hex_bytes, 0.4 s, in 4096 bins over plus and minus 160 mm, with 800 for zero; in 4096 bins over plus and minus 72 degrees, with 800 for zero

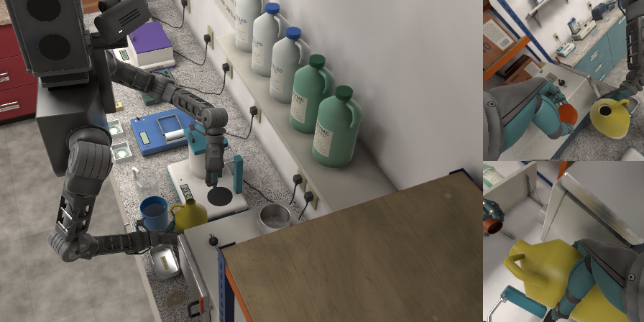R -167 1660 1278, 62 2 79, 79 -1 -62, 96, tips 6 -12 121, 19 115 117, 1 116 119, -13 117 116. L -81 1437 1302, 0 100 0, -5 0 100, 37, tips 15 -20 124, 24 -72 125, 5 -72 125, -11 -43 56. Base. Camera 1813, 1 72 70, 100 -2 0

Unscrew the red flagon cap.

80080080080080080000080080080080080080080080080080080080080480D7FF800800800C57800800800800800800800800800800800800800800800
